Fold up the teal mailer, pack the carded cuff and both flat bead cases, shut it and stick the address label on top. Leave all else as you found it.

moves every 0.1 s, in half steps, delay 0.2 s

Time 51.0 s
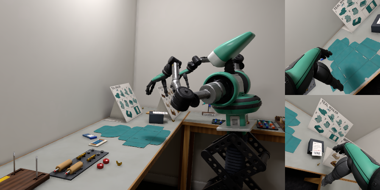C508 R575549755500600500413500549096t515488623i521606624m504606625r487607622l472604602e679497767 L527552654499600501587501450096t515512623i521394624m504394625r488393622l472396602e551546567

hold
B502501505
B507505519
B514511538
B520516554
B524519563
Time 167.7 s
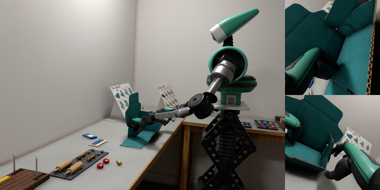C508 R534602685449585513424448539058t515510625i523583625m506583625r490540566l479539560e653574711 L494614653462589524537538415000t514460623i524447625m505448624r490455557l478458551e571553559

R455506508501496498500t500501500e456506520
R458506505502488496500e472502514
R468508494505476498500i502499500e485498519
R476508485508464497500t501502500
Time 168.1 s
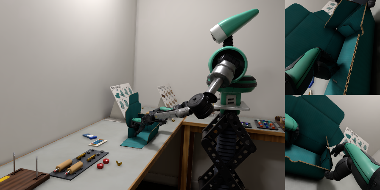C508 R527601686449585514424448539058t515510624i523583625m506583625r490540566l479539560e644576713 L494614653462589524537538415000t514460623i524447625m505448624r490455557l478458551e571553559

R480510480510454493500
R482510481507450484500
R482510487504454471500t501503500
R481510494503460460500t501503500
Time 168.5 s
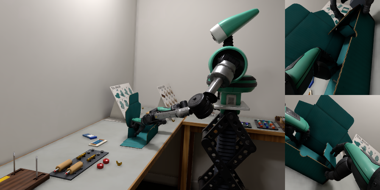C508 R524602681450587505414450513059t514510624i524584625m506583625r490540566l479539560e641574723 L494614653462589524537538415000t514460623i524447625m505448624r490455557l478458551e571553559

R483514499503468453500i500498500
R483518499508480449500t501504500i499500500e410478530
R484524502515496447500e408488494
R488528503521508453500m501500501e419494470
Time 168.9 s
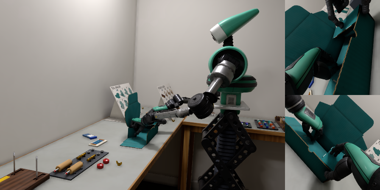C508 R522604680477597499403477491058t516509624i525582625m506583624r490540566l479539560e625570733 L494614653462589524537538415000t514460623i524447625m505448624r490455557l478458551e571553559

R493534510526514466500t500505499
R497530516524518480500m500499501
R500520520517522490500t499504500
R498510519511520496500t498504500
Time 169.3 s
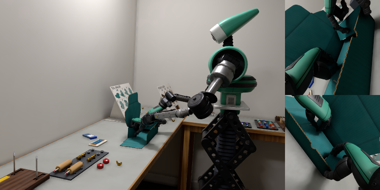C508 R522609681501599516400502497058t517511624i524582625m507584625r490540566l479539560e613569727 L494614653463589524537538415000t514460623i524447625m505448624r490455557l478458551e571553559

R497508516508512497500m498497500
hold
Rt499502500m497495500
Rm497494500
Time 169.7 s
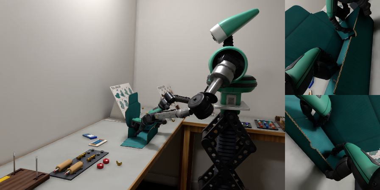C508 R523610682504598520400503505057t515512624i524582625m509586626r490540566l479539560e611570724 L494614653462589524536539415000t514460623i524447625m505447624r490455557l478458551e571553559

R496506514500500500500t499501501m497493500 Lt504477490i496514494m500509495r500502499
R498506519500492500500m496493500 Lt505474488i496515493m500510494
R501508522499484502500m496493499 Lt505473487i496516493m500511494
R500508524501482503500t499501500m496492499 Lr500501499
R502508525501478503500m496492499
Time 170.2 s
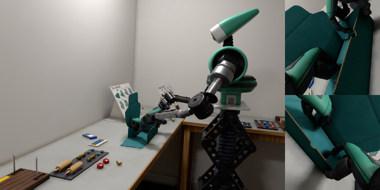C508 R523610682502598520400503499057t515512625i524582625m508585626r490540566l479539560e613569728 L494614653462589524536539415000t514460623i523447625m506448624r490455557l478458551e571553559

R506508525498472504500
R508508526498466505500m496491498
R504508526498464505500t499501499m497489498
R499508526498462505500i500499500m498494498
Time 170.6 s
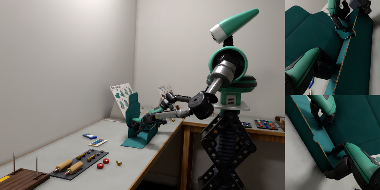C508 R524610685495598518402499479058t515512625i524582625m506587626r490540566l479539560e617567736 L494614653462589524536539415000t514460622i521447625m508448624r490455557l478458551e572553559

R497508527496462505500t501504500i499497500m500496499r500500499l500500499
R497506527496464505500t500498500i500501500m500494499r500500499
R496506524494464504500m500493500r500499500
R493508521494462504500t500504500i500495500m500499500r500500501l501500500
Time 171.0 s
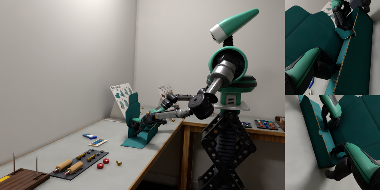C508 R524611688485598513412493453055t515514624i524581625m506588625r490540566l478539559e619561746 L494614653462589524536539415000t514460622i521447625m508448624r490455557l478458551e572553559

R493508521494460504500t500505500i500495500
R490508522494460504500i500495500
R488508521493462501500t500504500i500499500m499500500
R488508521493462501500i500499500
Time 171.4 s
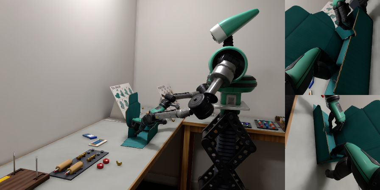C508 R524611690479598504429488431053t515516624i524580625m507588625r490540566l479539559e617554754 L494614653462589524536539415000t514460622i521447625m508448624r490455557l478458551e571553559

R487508520493460501500t500503500i499499500
R485508519493460501500t500503500i499499500
R484508517492460499500t500503500i499500500
R485506515492468499500t500503500i499500500
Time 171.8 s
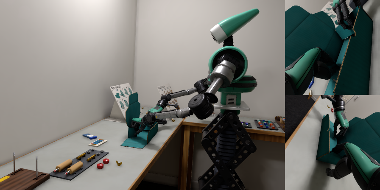C508 R522612693477597493452483414052t515520624i525584626m506589625r490540566l479539559e613548757 L495614653462589524536538415000t514460622i521447625m508448624r490455557l478458551e571553559

R489506510496482500500i499501500
Rt500502500i499500500
R494506504501500498500t500502500i499500500
Rt500502500i499500500m501500500
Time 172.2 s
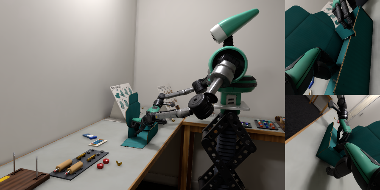C508 R521612694478596485469478408051t515523624i524588626m506589625r490540566l479539559e610549756 L494614653462589524536538415000t514460622i521447625m508448624r490455557l478458551e571553559

Rt500502500
Rt500502500
Ri501500500
Rt500502500i501500500m499500500
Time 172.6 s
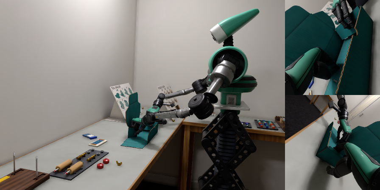C508 R521612694478596485468479408050t515525624i523590625m507590625r490540566l479539559e610549755 L494614653462589524536538415000t514460622i521447625m508448624r490455557l478458551e571553559

hold
hold
Rt500502500i499500500
hold
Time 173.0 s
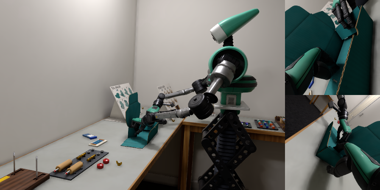C508 R521612694478596485468479408048t516528624i524590625m506591625r490540566l479539559e610549755 L494614653462589524536538415000t514460622i521447625m508448624r490455557l478458551e571553559

hold
Rt499501500 L513540501499500488500
Rt499502500 L510538502497500483500
L508538501496502480500
L506536501496502479500
Rt500502500 L506536501495500476500
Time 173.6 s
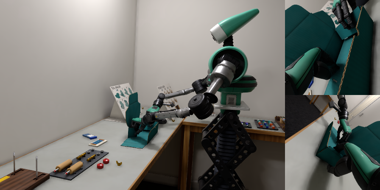C508 R521612694478596485468479408046t515530624i523591625m506591625r490540566l479539559e610549755 L495614653465591523538536415000t513460623i520447625m508448624r490456556l478458551e570552560

L504534500496500474500
Rm500499500 L504536500497500477500
L505536498
Rt500501500
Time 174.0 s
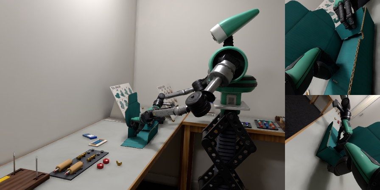C508 R521612694478596485468479408044t515532624i523591625m506591625r490540566l479539559e610549755 L494613654472594520540531414000t513460623i520447625m508448624r490456555l478458550e567550561

hold
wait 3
R495502502t500500499i500497500m500498500r500500499
R495500502t501510496i500492500m500492499r500500497l500500498
R495498502t502521491i499486500m500486498
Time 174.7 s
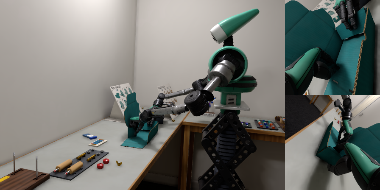C508 R521612694478596485468479408043t515533624i523591625m506592625r490540566l479539559e610549755 L494613654473594520541530414000t513460623i520447625m508448624r490456555l478458550e566550561

R495498502t503525489i499483500m500484498r500500497l500500497
Rt502516493r500500497
Rt501508497i499486499m500487498r500500497l501501498
Rt501507498i499485498m500486498r500500497l501501498
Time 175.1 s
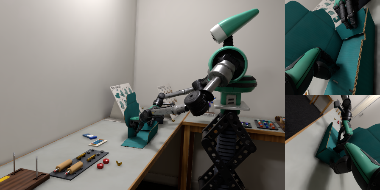C508 R521611694478597485468479408014t517554615i523583626m506584625r490540563l479539556e610549756 L494613654473594520541530414000t513460623i520447625m508448624r490456555l478458550e566550561

Rt501507497r500500497l500501498
Rt501509496i499485498m500486497l500500498
Rm500485497r500501497l500500498
Rt501510495l500501498
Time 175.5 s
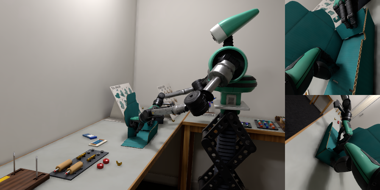C508 R521611693478596485468479408012t517555616i523581626m506582625r490540559l479541554e610549756 L494613654473594520541530414000t513460623i520447625m508448624r490456555l478458550e566550561

Ri499485498
R496504505r499501499l500501499
Rm499485496
R495504502t501510495i499484498r500502499
Rm500485496
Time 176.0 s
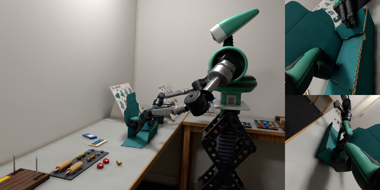C508 R521611693478597485468479408011t517555617i523581626m506582625r490542556l478542551e610549756 L494613654473594520541530414000t513460623i520447625m508448624r490456555l478458550e566550561

Rt502511494
hold
Rt502513493
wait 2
R495508502506500496500
R495512502516498489500
R495516502523498484500
R495522502523500482500
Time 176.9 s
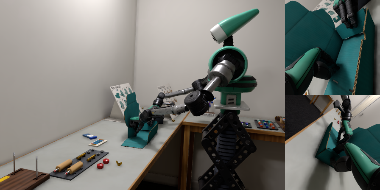C508 R521611693479597487469481407011t517555617i523580626m506581625r490543556l478542551e608548755 L494613654473594520541530414000t513460623i520447625m508448624r490456555l478458550e566550561

R497528503524500480500
R497532503524500480500
R498534504524500480500t502514492i500488498
R499534502527500484500t501512494i500488498m500489498
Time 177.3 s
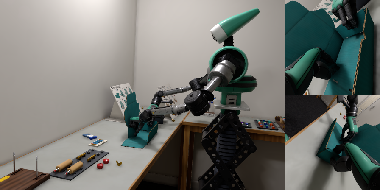C508 R520611694490599501468498405006t517556617i523576625m506577623r490543556l478542551e601546753 L494613654473594520541530414000t513460623i520447625m508448624r490456555l478458550e566550561

R500538504529500484500
R502542505529500484500
R502544505530502483500
R503546508530500483500
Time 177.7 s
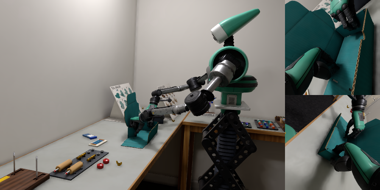C508 R520611694496599516468514406005t517555618i523575625m507576623r491542553l478542551e596544751 L494613654473594520541530414000t513460623i520447625m508448624r490456555l478458550e566550561

R505546509532500482500
R504548511532500482500
R506548511530500483500
Rt502515492
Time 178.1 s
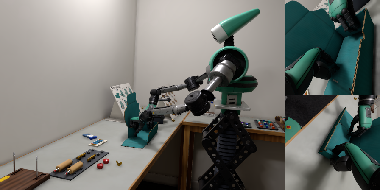C508 R520611693500595530468529410007t517554619i524575625m507576623r491541551l478542551e591543747 L494613654473594520541530414000t513460623i520447625m508448624r490456556l478458550e566550561

hold
R507546518510500487500
Rt504519489
R505538522
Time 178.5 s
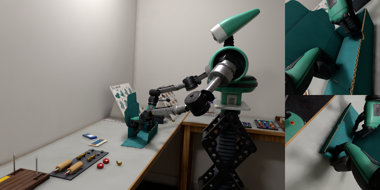C508 R520612692502593538470537412007t515551621i523572624m506573622r491543553l478542551e589543745 L494613654473594520541530414000t513460623i520447625m508448624r490456555l478458550e566550561

hold
hold
R505536518t502510495i500496499m500496500r500500501 L505536498t503486494i500509496m499505497
R504534515t500500501i500499500m500499500r500500501 L507534499t501500500i500501500m500501500
R501532512t500499500i500501500m500501500r500500501 L507532499t500501500i500499500m500499500
